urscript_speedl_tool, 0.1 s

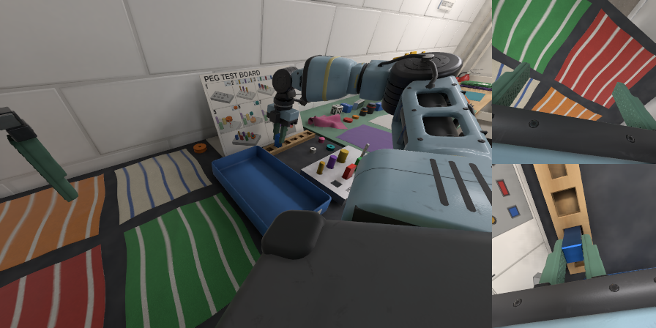R 128 320 588, 0 100 1, 58 0 -81, 21. L -231 131 80, 0 100 0, -58 0 -81, 110. Base. Head -54 37. Camera 370, 0 60 80, 100 0 0

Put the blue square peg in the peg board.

speedl(in_tool([0.000, 0.000, -0.050, 0.00, 0.00, 0.00]), a=5) # right
rq_move(254) # right
speedl(in_tool([0.000, 0.000, 0.000, 0.00, 0.00, 0.00]), a=5) # left
rq_move(0) # left
set_base([0.000, 0.000, 0.00])
set_head([0.00, 0.00])
